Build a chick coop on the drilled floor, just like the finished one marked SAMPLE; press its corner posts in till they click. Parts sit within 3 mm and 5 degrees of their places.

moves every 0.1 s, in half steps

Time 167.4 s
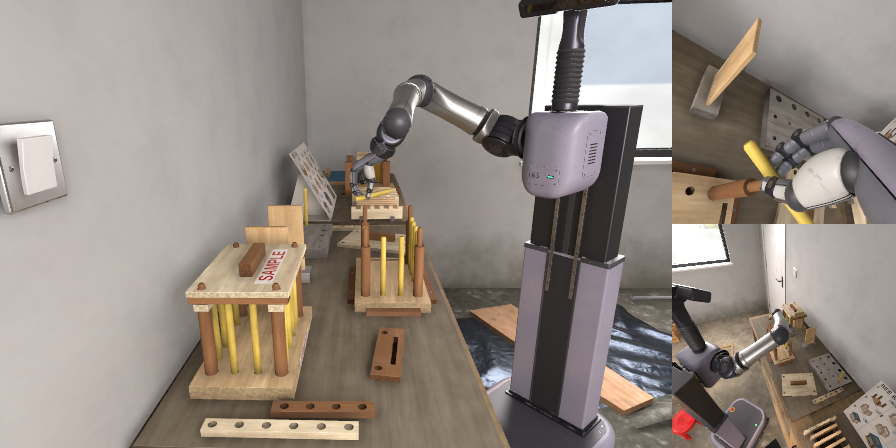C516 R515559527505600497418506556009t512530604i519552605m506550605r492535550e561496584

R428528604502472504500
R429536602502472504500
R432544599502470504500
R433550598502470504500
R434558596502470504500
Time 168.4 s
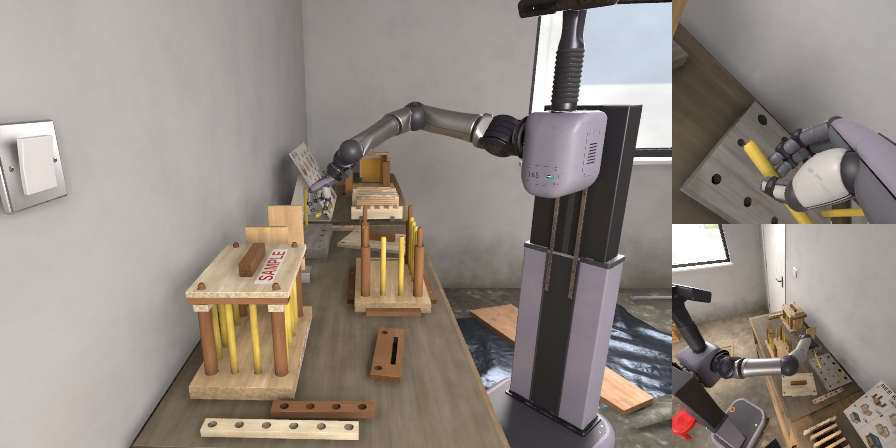C516 R485583569501600500401501516009t512530604i519552605m506550605r492535550e564516611

R453584571500478503500
R464586551500484503500
R480576527
R492556509500496503500
R499532502
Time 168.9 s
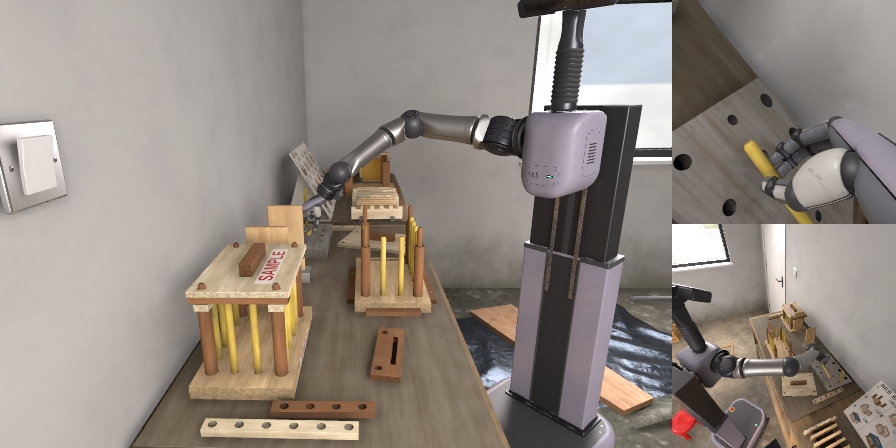C516 R477600579500600500400500505009t512530604i519552605m506550605r492535550e561521608

hold
R503502500
hold
hold
hold
R501502498
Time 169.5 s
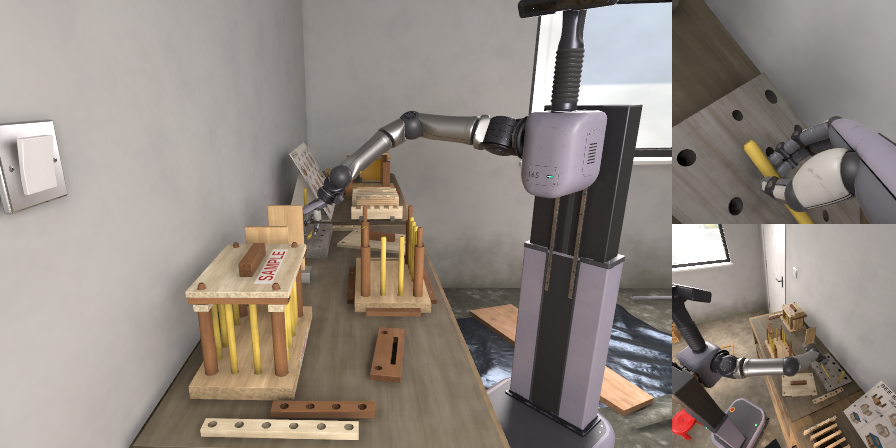C516 R477602579499600500400499505009t512530604i519552605m506550605r492535550e561522608

R501508498
R501512498
R503514500
hold
hold
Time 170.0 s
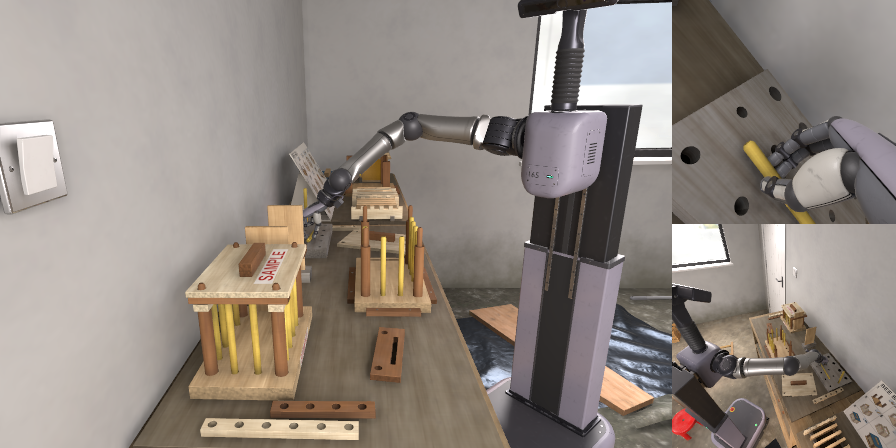C516 R477604579499600500400499505009t512530604i519552605m506550605r492535550e560522607

Rt500505499m499495499
hold
hold
hold
Rt500503499m500498499
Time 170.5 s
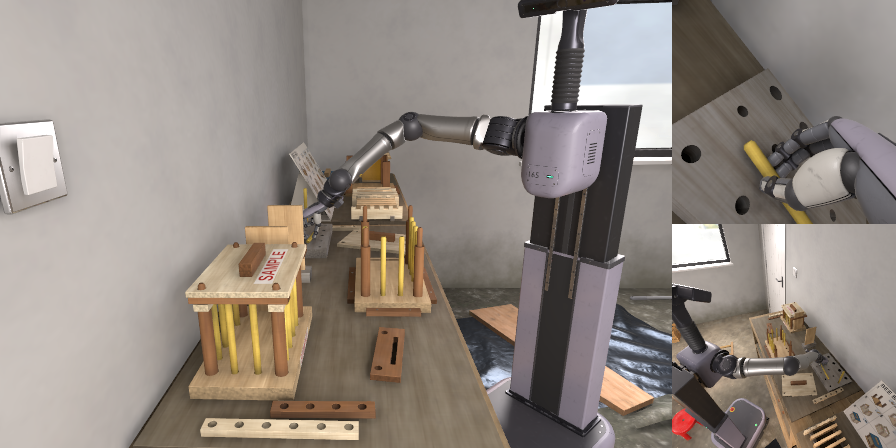C516 R477604579499600500400499505008t513530605i519552605m505549606r492535550e560522607

Rt499500500m501500500
Rt500498500i500502500m500502500
Rt500497500i500503500m500503500
Rt500496500i500505500m500504500
Rt500494500i500505500m500506500r500500501
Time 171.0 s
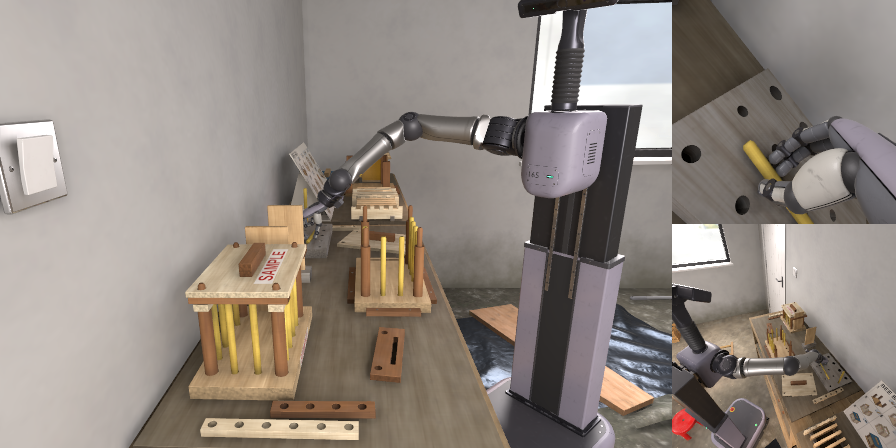C516 R477604579499600500400499505016t512526605i519556605m505553606r492535550e560522607

Ri500502501r500499503
Ri500499501r500499504
Ri500499500r500499504
hold
hold
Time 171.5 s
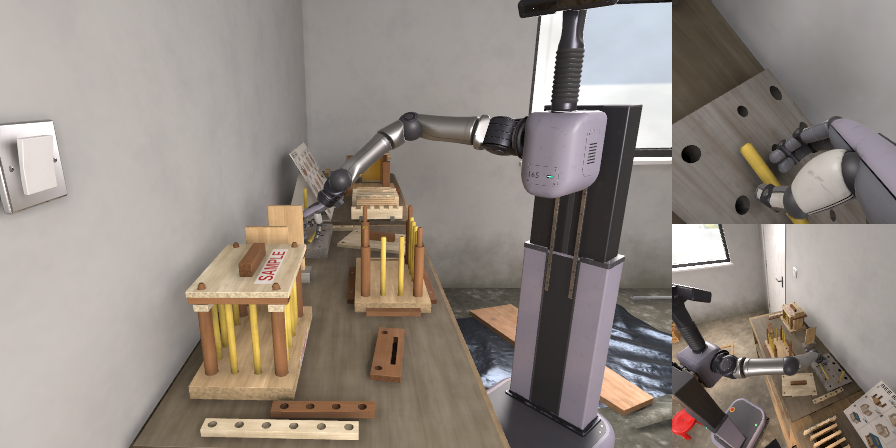C516 R477604580499600500400499505022t512523605i519557605m505557606r492534555e560522607

Rr500500501
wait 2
R501488498
R503478497
R503470497
R503472500
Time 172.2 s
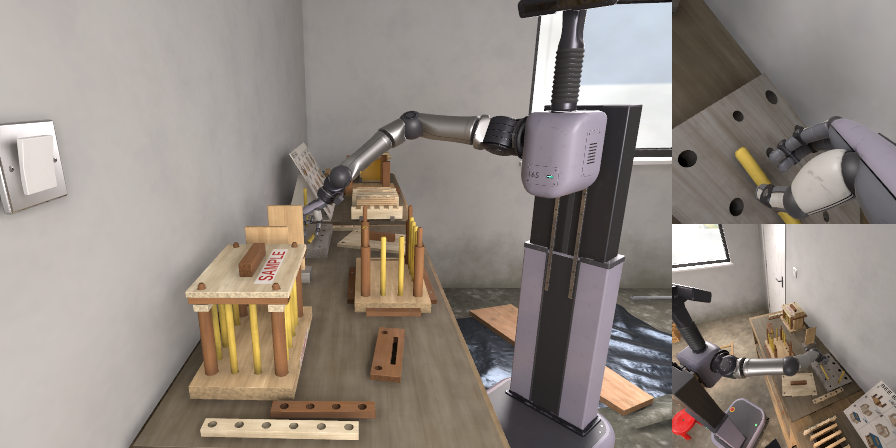C516 R477601579499600500400499505022t512523605i519557605m505557606r492534555e560522608

R503480500
hold
hold
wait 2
Rt500496500i500505501m500496498
Rt500486501i498515502m499486488
